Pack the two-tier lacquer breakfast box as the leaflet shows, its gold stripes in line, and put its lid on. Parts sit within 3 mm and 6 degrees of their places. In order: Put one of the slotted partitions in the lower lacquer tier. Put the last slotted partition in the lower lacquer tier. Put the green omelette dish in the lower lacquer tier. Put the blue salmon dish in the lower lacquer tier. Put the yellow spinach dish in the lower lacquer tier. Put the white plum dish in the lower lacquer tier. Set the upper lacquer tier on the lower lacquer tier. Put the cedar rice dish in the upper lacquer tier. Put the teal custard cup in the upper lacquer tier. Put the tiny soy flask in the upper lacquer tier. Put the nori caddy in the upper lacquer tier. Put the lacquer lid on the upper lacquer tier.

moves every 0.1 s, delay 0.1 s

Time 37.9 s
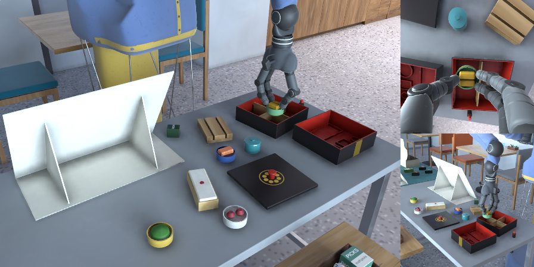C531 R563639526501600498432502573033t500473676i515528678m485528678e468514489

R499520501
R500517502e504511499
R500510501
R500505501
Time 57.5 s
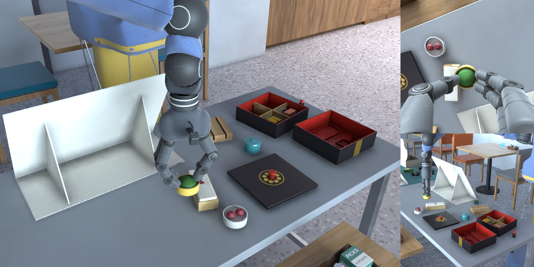C531 R496637432500600497403500475032t500472677i515526678m485526678e398524475

R525486547501487501500e516490501
R526487548500487500500e517490501
R526488549500486500500e521483503
R525490548501486500500e523478505
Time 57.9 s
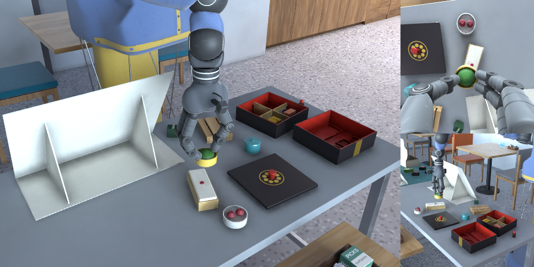C531 R508632453500600496411498455032t500472677i515526678m485526678e404519476

R525491547501486500500e525483505
R525492547500486500500e526489504
R525493547500486501500
R526495548500487501500
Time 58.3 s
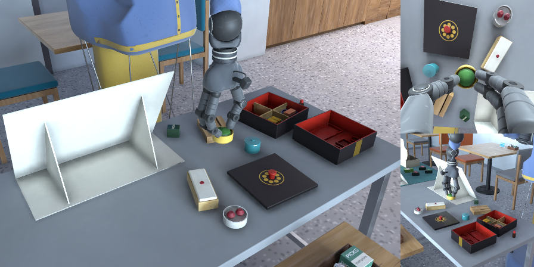C531 R519629473500600496422497437032t500472677i515526678m485526678e415510478

R526498548500487500500
R525499548500486500500
R525499548500486500500e535495507
R525501547500486500500e536496508
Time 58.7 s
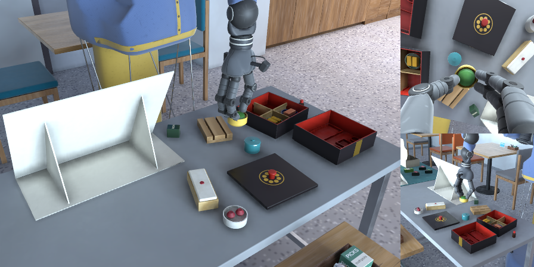C531 R530628494500600495438496422032t500472677i515526678m485526678e429508480

R526503548500486501500e538499508
R525505547500486501500e539501509
R525506548500486500500e539501511
R525506549500486500500e540501513
